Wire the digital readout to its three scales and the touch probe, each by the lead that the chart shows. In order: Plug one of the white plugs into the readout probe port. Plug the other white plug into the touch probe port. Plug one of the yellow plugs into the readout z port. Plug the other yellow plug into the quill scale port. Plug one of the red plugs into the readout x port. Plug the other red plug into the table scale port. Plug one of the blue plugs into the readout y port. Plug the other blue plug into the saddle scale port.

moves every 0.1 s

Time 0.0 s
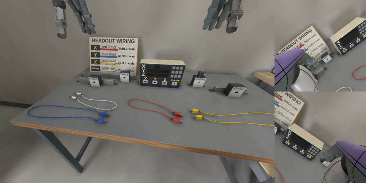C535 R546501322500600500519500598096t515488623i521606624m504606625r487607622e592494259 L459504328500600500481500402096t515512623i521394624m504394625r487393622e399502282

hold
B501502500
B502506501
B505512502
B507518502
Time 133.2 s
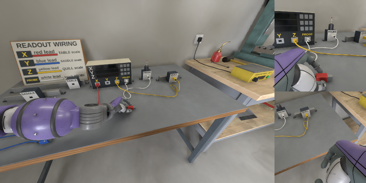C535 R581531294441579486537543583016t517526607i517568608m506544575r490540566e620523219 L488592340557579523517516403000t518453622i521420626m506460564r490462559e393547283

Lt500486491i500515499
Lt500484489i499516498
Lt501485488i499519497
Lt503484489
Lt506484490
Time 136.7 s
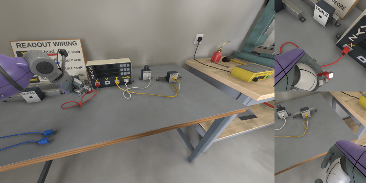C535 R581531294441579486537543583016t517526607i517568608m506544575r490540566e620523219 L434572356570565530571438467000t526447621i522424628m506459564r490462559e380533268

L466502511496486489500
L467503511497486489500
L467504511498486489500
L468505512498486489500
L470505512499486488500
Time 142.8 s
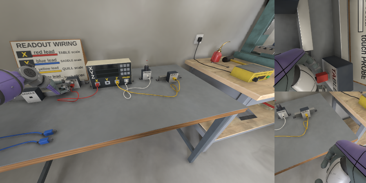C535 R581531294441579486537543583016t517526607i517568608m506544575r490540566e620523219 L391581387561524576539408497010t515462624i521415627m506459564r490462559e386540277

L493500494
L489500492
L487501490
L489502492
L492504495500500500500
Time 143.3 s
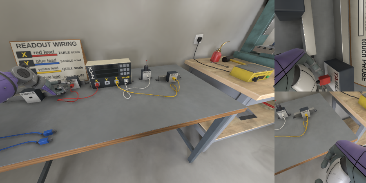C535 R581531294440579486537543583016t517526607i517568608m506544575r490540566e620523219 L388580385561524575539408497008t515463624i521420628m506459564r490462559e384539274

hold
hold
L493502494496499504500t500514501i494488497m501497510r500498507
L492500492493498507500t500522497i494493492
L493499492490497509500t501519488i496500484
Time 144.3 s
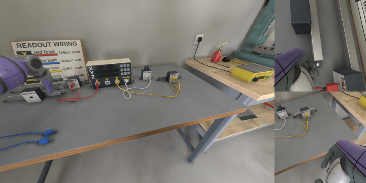C535 R581531294441579486537543583016t517526607i517568608m506544575r490540566e620523219 L387581382543560567563426525019t517478606i517430608m507456574r490460566e388534279

L507506504488497512500t501491500i500505500
L508507506489497512500t500498500i500502499
L509509506492498510500t500496497i502512495m500500498r500499498e520496519
L509511506494498507500t500502500i500502500m499500500r500500501
L508511505t500500501r500500501
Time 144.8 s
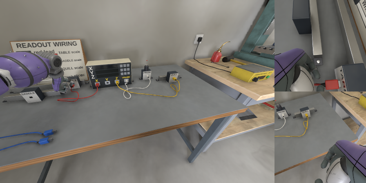C535 R581531294441579486537543583016t517526607i517568608m506544575r490540566e620523219 L391586384529576558573444538009t517471605i518438606m506457573r490460566e399533290

L507511504t501492498i501506498m500500499r500500499
Lt500499501i500499501m500500501r500500501
L501502500m500500501r500500501
Lr500500501
Lt500502500
Lt500497500i500503500
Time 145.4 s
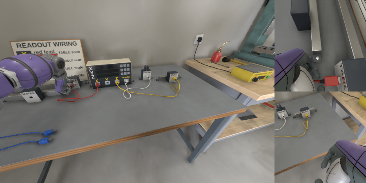C535 R581531294441579486537543583016t517526607i517568608m506544575r490540566e620523219 L392589385529576558573444538009t517470606i518436608m506457574r490460566e400534292

L500500501t500495500i500505500
L500500502i500505500
Li500505500
Li500505500
Lt501499500i501505500
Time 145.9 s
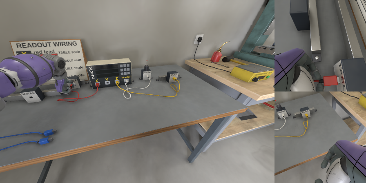C535 R581531294441579486537543583016t517526607i517568608m506544575r490540566e620523219 L392589385529576558573444538001t517465607i518443608m506457574r490460566e401534292

Lt501498500i501506500
Lt501497500i501506499
Lt500502500i500506499
Li501506498
Lt501498498i501503498
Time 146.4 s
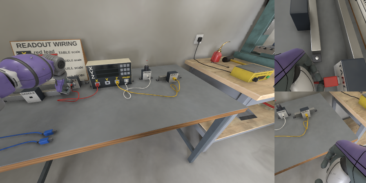C535 R581531294441579486537543583016t517526607i517568608m506544575r490540566e620523219 L392589385529576558573444538000t517467607i519448609m506457574r490460566e401534292

Lt501493497i501505496m500500498r500500498
Lt501490496i501507495m500500497r500500497
Lm500500497r500500497
L499499501t501492497m500500497r500500497
L499499504m500500497r500500497
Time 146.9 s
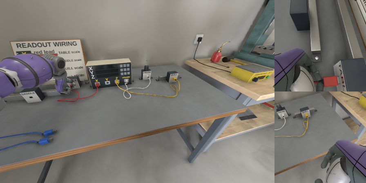C535 R581531294441579486537543583016t517526607i517568608m506544575r490540566e620523219 L392588385529576558573444538000t517465606i519448608m506457571r490460563e401534292

L499499506m500500497r500500497
L499499508t502492496m500500497r500500497
L499499509m500500497r500499497
L498499511m500500497r500499497
L499499511m500500497
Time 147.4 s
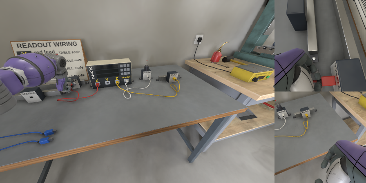C535 R581531294441579486537543583016t517526607i517568608m506544575r490540566e620523220 L392588388528577557573444539000t514462604i519447608m506456566r490459557e405534296

L498498512
L497498512t504494498m500499498r500499499
L497498512501501500500
L497498509
L499504503500500500500
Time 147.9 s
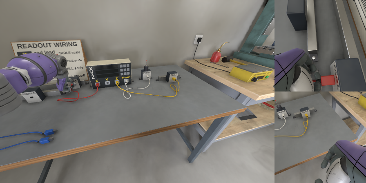C535 R581531294440579486537542583016t517526607i517568608m506544575r490540566e620523220 L392588389528577558573444540000t514461604i519446608m506455563r490458556e407535297

hold
hold
hold
hold
hold
L500501504
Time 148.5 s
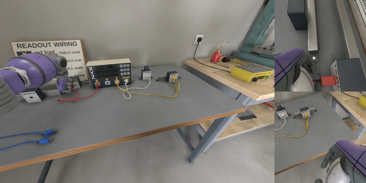C535 R581531294440579486537543583016t517526607i517568608m506544575r490540566e620523220 L392589388527577557573444540000t514462604i519447607m506456563r490458556e406535296

L500501503
L500501502
L500501501
L501501500
hold
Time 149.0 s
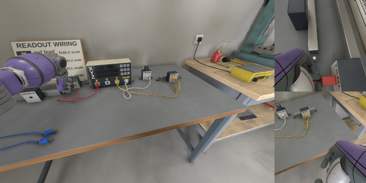C535 R581531294441579486537543583016t517526607i517568608m506544575r490540566e620523219 L392589387528577557573444540000t515463604i519448607m506456563r490458556e405535295

L501500500t503494498r500499500
Lt502499500i500501498m500500502r500500502
Lt502506502i499491500m500501508r500502506
Lt501510502i498485500m500501509r500502506
Lt501512503i498485500m500500507r500501506
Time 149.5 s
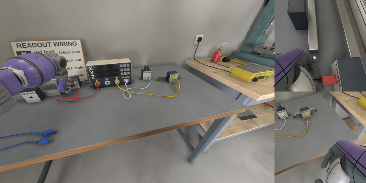C535 R581531294441579486537543583016t517526607i517568608m506544575r490540566e620523219 L392589387528577557573444540008t516470606i518437608m506457571r490459562e405534295

Lt501510502i499491500m500500504r500501505
Lt501504500i500497500
Lt500500499
L499499499m500500501
L496493496
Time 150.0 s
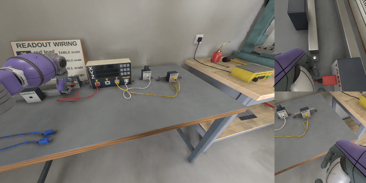C535 R581531294441579486537543583016t517526607i517568608m506544575r490540566e620523219 L392588387528577557573444540016t517475606i517431607m506457574r490460566e405534295

L494486492
L494479489
L495474486
L498470483
L501468479
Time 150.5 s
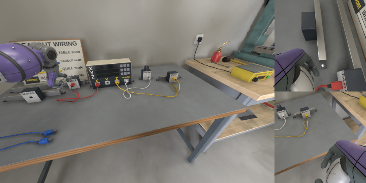C535 R581531294441579486537543583016t517526607i517568608m506544575r490540566e620523219 L390577381528577557573444540015t517475606i517431607m506457574r490460566e396530288

L504472478
L505480481
L503490489
L501498497
hold
hold
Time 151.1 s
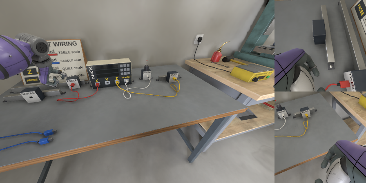C535 R581531294441579486537543583016t517526607i517568608m506544575r490540566e620523219 L391568373528577557573444540015t517475606i517431607m506457574r490460566e390527282

B500499501
B502496505
B505491511
B509486519
B513481526
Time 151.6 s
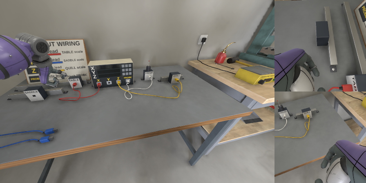C535 R581531294441579486537543583016t517526607i517568608m506544575r490540566e620523218 L391568373528577557573444540015t517475606i517431607m506457574r490460566e390527282

B517476532
B520471537
B522469541
B524467545
B524466545
